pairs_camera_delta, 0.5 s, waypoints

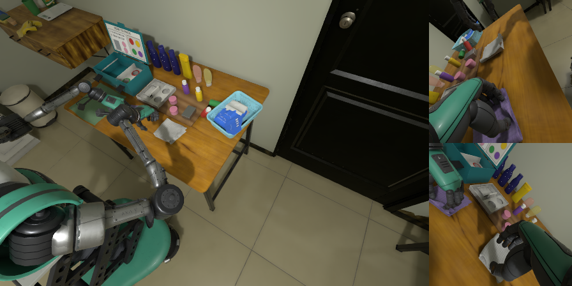R -302 -87 890, 8 50 86, 19 -85 48, 39, tips 15 20 124, 21 74 126, 4 73 125, -13 74 121, -27 76 109. L -483 -135 1052, 6 52 86, -98 -13 14, 35, tips 15 -22 124, 21 -71 125, 4 -72 126, -13 -72 121, -28 -74 109. Base. Camera 1528, -7 -51 -86

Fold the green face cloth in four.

R: position x=+0 y=+0 z=+0 grip=+1 thumb thumb_x=+0 thumb_y=-1 thumb_z=+0 ring ring_x=+0 ring_y=+0 ring_z=+0 little little_x=+0 little_y=+0 little_z=+0 | L: position x=-12 y=-42 z=-54 rotation rx=-0.8 ry=-9.7 rz=-16.3 grip=+1 thumb thumb_x=+0 thumb_y=+0 thumb_z=+0 index index_x=+0 index_y=+0 index_z=+1 middle middle_x=+0 middle_y=+0 middle_z=+0 ring ring_x=+0 ring_y=+0 ring_z=+0 little little_x=+0 little_y=+0 little_z=+0 | base forward=+0 left=+0 turn_left=+0.0
